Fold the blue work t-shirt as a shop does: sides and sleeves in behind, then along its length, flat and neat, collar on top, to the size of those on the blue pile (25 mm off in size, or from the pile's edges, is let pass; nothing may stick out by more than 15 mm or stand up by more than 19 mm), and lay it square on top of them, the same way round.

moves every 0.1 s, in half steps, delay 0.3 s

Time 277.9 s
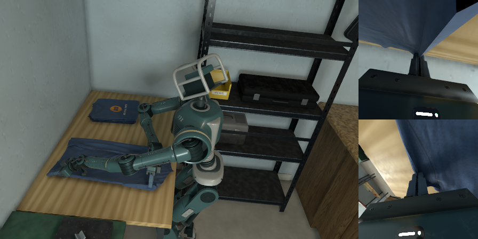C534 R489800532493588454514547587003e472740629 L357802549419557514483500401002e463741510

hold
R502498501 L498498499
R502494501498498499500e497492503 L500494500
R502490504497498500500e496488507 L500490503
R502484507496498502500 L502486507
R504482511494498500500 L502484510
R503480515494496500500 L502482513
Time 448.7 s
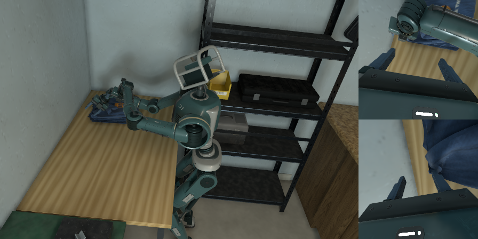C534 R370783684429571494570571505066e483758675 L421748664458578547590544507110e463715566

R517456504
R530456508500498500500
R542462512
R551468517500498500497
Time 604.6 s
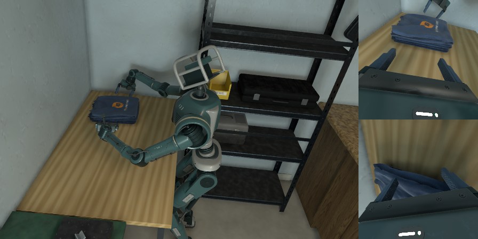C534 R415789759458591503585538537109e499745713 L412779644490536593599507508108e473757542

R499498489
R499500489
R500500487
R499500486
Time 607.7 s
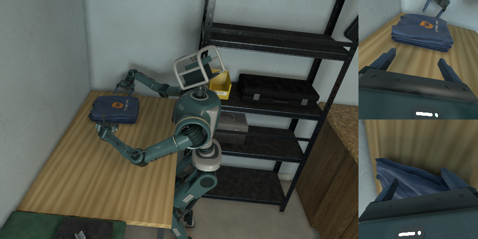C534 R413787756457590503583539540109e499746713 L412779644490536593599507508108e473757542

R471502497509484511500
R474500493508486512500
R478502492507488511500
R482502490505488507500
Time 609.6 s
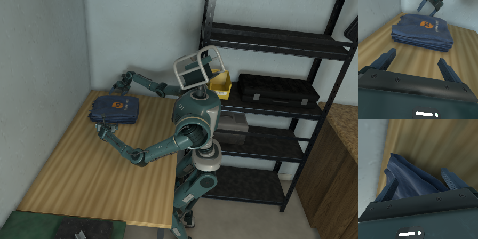C534 R403788753444583501567544560109e495745710 L412779644490536593599507508108e473757542

R500498487
R499498486
R498498487
R499498489
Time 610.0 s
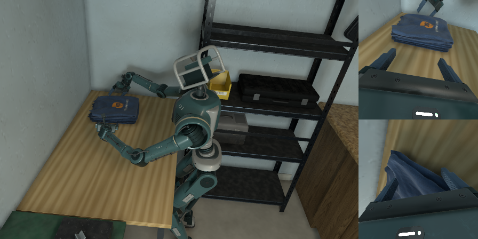C534 R403787751444583501567544560109e497748710 L412779644490536593599507508108e473757542

R501498490
R499498492
R500498494
R500498494
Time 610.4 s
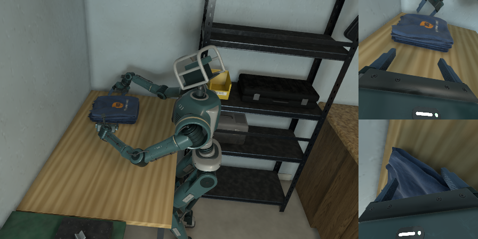C534 R402787748444583501567544560109e498750709 L412779644490536593599507508108e473757542

hold
hold
hold
R499500504
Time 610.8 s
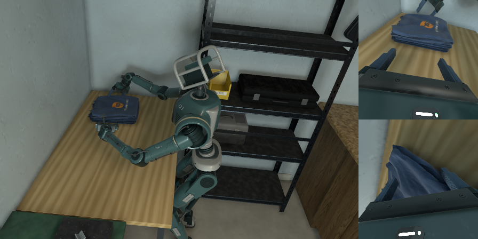C534 R402786747444583501567544560109e498750709 L412779644490536593599507508108e473757542

R501500508
R500500513
R497500519502500501500
R493498523503500503500
R488498524503498505500
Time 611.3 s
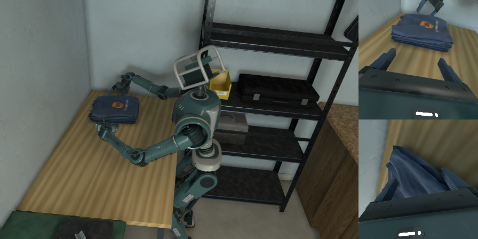C534 R402787748444583501567544560109e497749709 L412779644490536593599507508108e473757542

R480498520505496510500
R474500512508494512500
R471500506510494513500
R467500501510496513500
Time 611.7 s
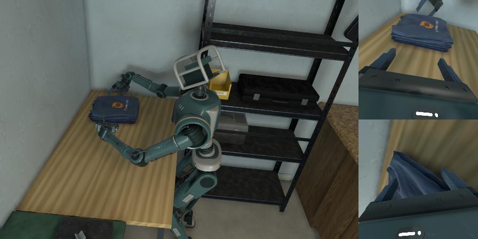C534 R400786752442581502565545561109e494745709 L412779644490536593599507508108e473757542

R467500495508496512500
R471502494507498511500e494490500
R475500495505498510500e503488505
R481500497505498510500e503492508
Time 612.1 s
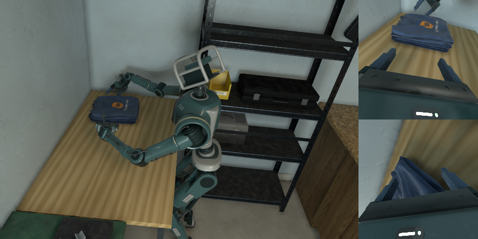C534 R394786753434575505558547567109e491743707 L412779644490536593599507508108e473757542

R487502494e504496501
R491502495502500504500e502500501
hold
hold
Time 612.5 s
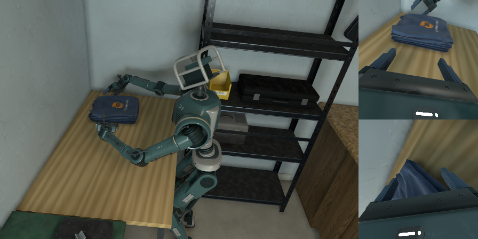C534 R389786752429570506554548569109e492741709 L412779644490536593599507508108e473757542

hold
R500500497
R498500496
R500500494
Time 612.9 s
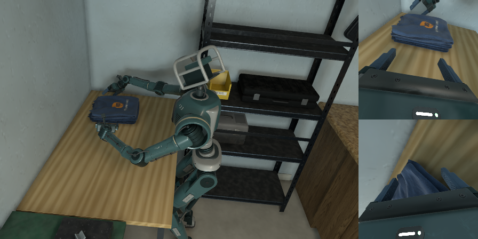C534 R388786752428569507553548569109e492741709 L412779644490536593599507508108e473757542

R499500492
R501500490
R499500489
R499500486
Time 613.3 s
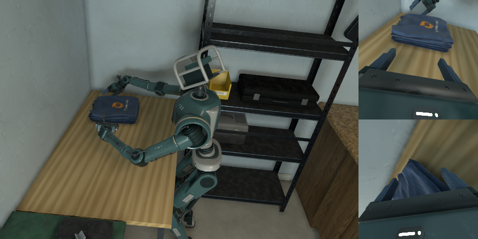C534 R388786750428569507553548569109e493742709 L412779644490536593599507508108e473757542

R499500486
R499498486
R499498486
R498498487
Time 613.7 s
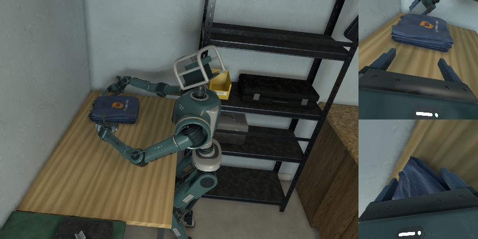C534 R388786748428569507553548569109e494745709 L412779644490536593599507508108e473757542

R499496489
R499498489
R499498492
R500498494
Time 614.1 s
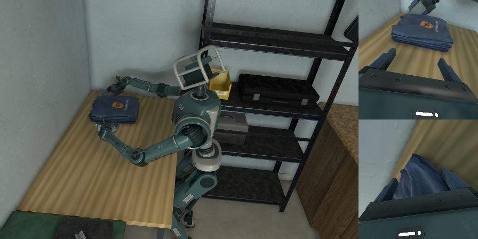C534 R388785745428569507553548570109e496746710 L412779644490536593599507508108e473757542

R500498497
R500498497
hold
R500500500
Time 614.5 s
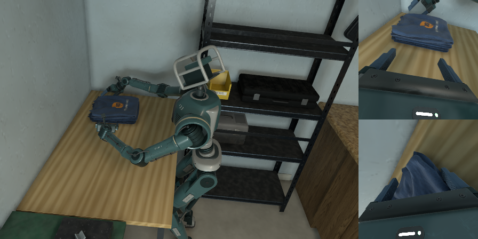C534 R388785744428569507553548569109e496747710 L412779644490536593599507508108e473757542

hold
hold
hold
R500500503
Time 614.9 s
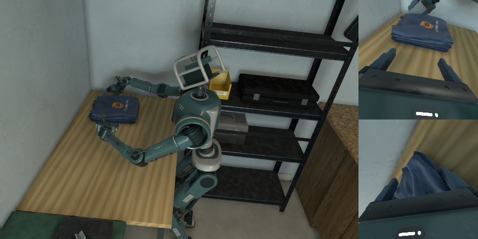C534 R388785744428569507553548570109e497747710 L412779644490536593599507508108e473757542

R500500506
R499500510
R500500513
R498500517
R499500520
R499498520502500501500
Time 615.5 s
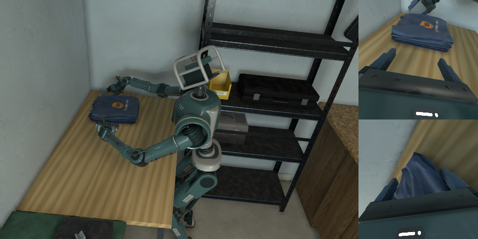C534 R388785745428569507553548570109e495746710 L412779644490536593599507508108e473757542

R499496520504500501500
R496492517506500502500
R494488513509500502500
R493486505511502502500
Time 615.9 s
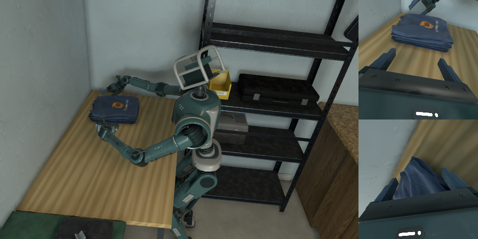C534 R387785749428569507553548570109e493743709 L412779644490536593599507508108e473757542

R494486498513504500500
R494488492513506500500
R495488490513506500500
R495488490511506499500
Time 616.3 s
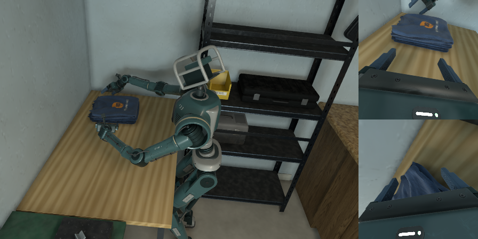C534 R386782751427567513553543573109e493743709 L412779644490536593599507508108e473757542

R494488492513504498500
R491490492514502499500
R490492494514500499500
R487498497513496500500
